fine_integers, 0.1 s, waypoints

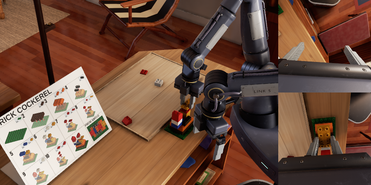R 318 -288 118, 0 1 -100, -50 87 1, 31. L 444 41 268, 0 0 -100, 0 100 0, 110. Base. Camera 929 653 1084, -30 -71 -64, -92 38 1
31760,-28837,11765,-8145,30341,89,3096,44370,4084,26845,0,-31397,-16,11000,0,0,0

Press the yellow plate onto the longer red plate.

31747,-29097,10989,-8227,30313,61,43,44375,4090,26849,0,-31407,-8,11000,12,-15,-2
